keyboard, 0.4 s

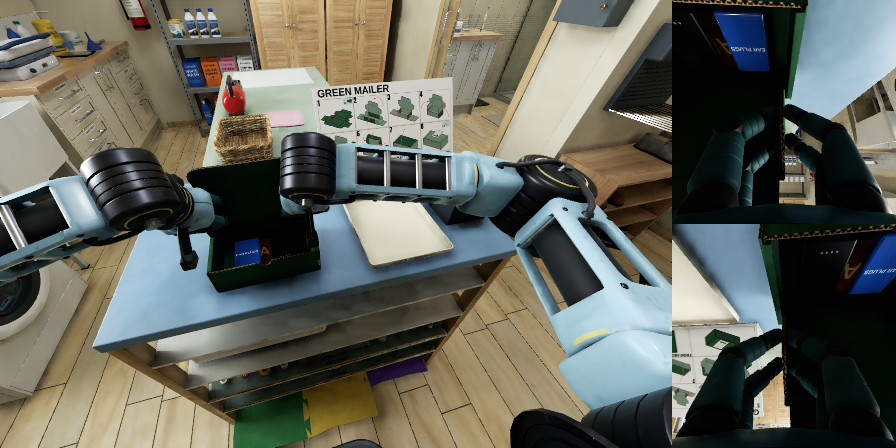R -65 328 399, -15 76 64, -98 -1 -21, 0, tips 18 -7 130, 19 7 130, -19 8 131, -19 -6 130. L -251 326 351, -18 76 62, -96 1 -30, 0, tips 19 5 130, 19 -8 130, -19 -7 131, -19 7 131. Base. Camera 1350, 0 70 72, 100 0 0

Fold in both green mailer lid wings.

R> d4 f9 s8 i8 q2 j1 L> d1 f9 s9 i7 e2 j3
